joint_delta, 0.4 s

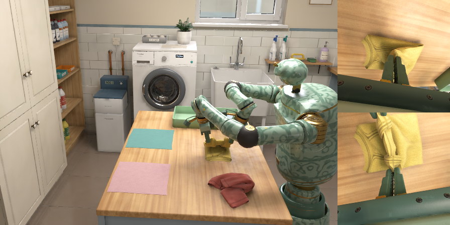R joints 114 -7 -88 94 -139 129 50, 430 78 85, 25 -18 -95, 5 -98 19, 4. L joints 103 23 -78 78 147 -123 -80, 547 85 87, -23 -20 -95, 3 -98 20, 4. Torso joints 211. Base. Camera 661 1519 778, 6 -93 -36, -100 -7 1

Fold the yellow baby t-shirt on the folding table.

R471435458432485480508497 L436552530535451531448497 B500500500
